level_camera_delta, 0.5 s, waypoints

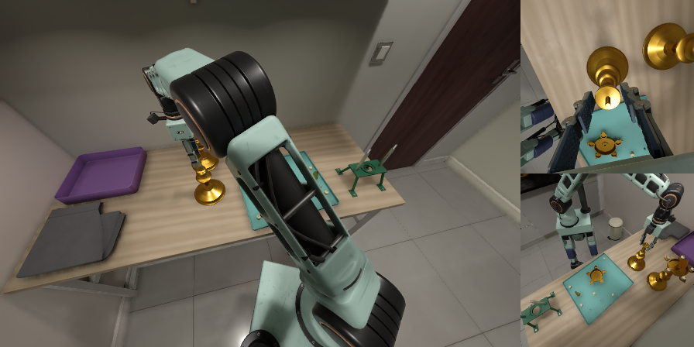R -244 476 457, 1 100 0, -23 0 97, 47. Base. Camera 1504, 0 78 62, 100 0 0

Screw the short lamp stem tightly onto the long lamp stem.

R500500500499374500500
